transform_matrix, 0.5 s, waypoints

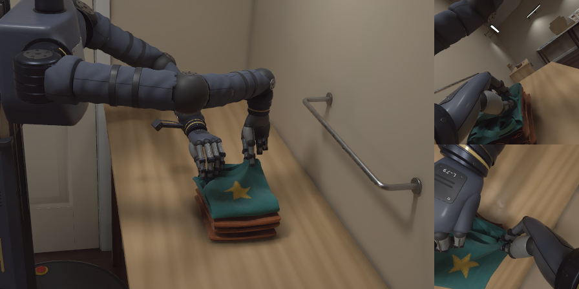R 583 -84 112, 5 -67 -74, -6 74 -67, 0, tips 14 39 125, 25 49 125, 6 48 126, -10 43 56, -22 42 51. L 455 -145 105, 18 -65 -74, -21 71 -67, 5, tips 15 -37 125, 21 -57 126, 4 -57 125, -12 -56 122, -27 -59 109. Camera 378 -1441 864, 7 89 -46, 100 -4 7
right matrix: -0.997 -0.063 0.054 0.583 -0.083 0.739 -0.668 -0.084 0.002 -0.671 -0.742 0.112; gripper: 0.000; thumb: 0.014 0.039 0.125; index: 0.025 0.049 0.125; middle: 0.006 0.048 0.126; ring: -0.010 0.043 0.056; little: -0.022 0.042 0.051
left matrix: -0.961 -0.208 0.184 0.455 -0.278 0.708 -0.649 -0.145 0.005 -0.675 -0.738 0.105; gripper: 0.005; thumb: 0.015 -0.037 0.125; index: 0.021 -0.057 0.126; middle: 0.004 -0.057 0.125; ring: -0.012 -0.056 0.122; little: -0.027 -0.059 0.109

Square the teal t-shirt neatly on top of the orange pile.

right thumb: 0.022 0.085 0.096; index: 0.015 0.026 0.113; middle: 0.003 0.026 0.110; ring: -0.010 0.042 0.056; little: -0.021 0.041 0.051
left matrix: -0.961 -0.208 0.184 0.454 -0.278 0.708 -0.649 -0.142 0.005 -0.675 -0.738 0.102; gripper: 0.000; thumb: 0.015 -0.046 0.124; index: 0.021 -0.047 0.124; middle: 0.004 -0.047 0.125; ring: -0.013 -0.047 0.122; little: -0.028 -0.049 0.109
